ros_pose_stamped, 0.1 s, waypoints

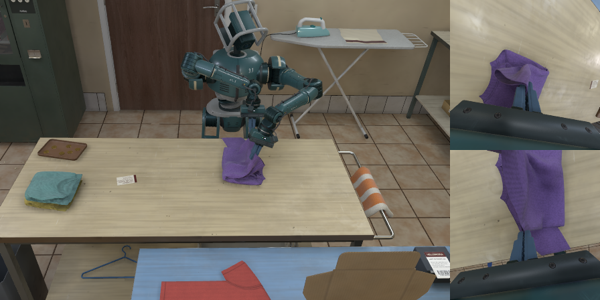R 402 57 988, 21 0 -98, 0 -100 0, 2. L 590 47 971, 22 -37 -91, 3 -92 38, 3. Base. Camera 2001 -166 2050, -80 5 -59, 4 100 3
right_pose: {position: {x: 0.4024, y: 0.0565, z: 0.9876}, orientation: {x: 0.994, y: 0.002, z: 0.105, w: 0.002}}
right_gripper: {position: 0.0017}
left_pose: {position: {x: 0.5896, y: 0.0467, z: 0.9713}, orientation: {x: 0.975, y: 0.034, z: 0.105, w: 0.191}}
left_gripper: {position: 0.0026}
base: {forward: 0.0000, left: 0.0000, turn_left: 0.000}

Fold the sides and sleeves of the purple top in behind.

right_pose: {position: {x: 0.4011, y: 0.0581, z: 0.9855}, orientation: {x: 0.995, y: 0.004, z: 0.103, w: 0.001}}
right_gripper: {position: 0.0012}
left_pose: {position: {x: 0.5896, y: 0.0456, z: 0.9747}, orientation: {x: 0.980, y: 0.024, z: 0.120, w: 0.157}}
left_gripper: {position: 0.0000}
base: {forward: -0.0005, left: -0.0003, turn_left: 0.000}
